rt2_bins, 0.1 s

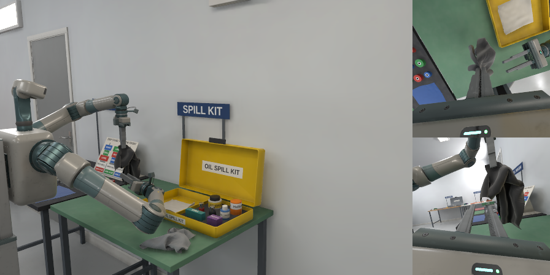R 526 -36 204, 0 98 21, 95 6 -30, 33. L 591 65 347, 0 0 -100, -20 -98 0, 3. Base. Camera -503 -1559 697, 73 66 -16, 67 -74 -1

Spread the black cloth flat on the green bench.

0 128 131 129 128 128 128 188 128 128 128 128 128 128 248 128 128 128
